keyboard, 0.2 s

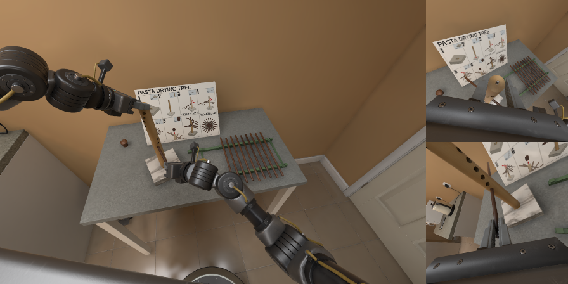R -171 556 377, -69 51 52, 72 54 43, 9. L -242 353 486, 40 65 65, 85 0 -53, 35. Base. Head 8 48. Camera 745, 0 75 67, 100 0 0

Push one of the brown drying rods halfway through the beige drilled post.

R> a1 w3 x9 L> x35
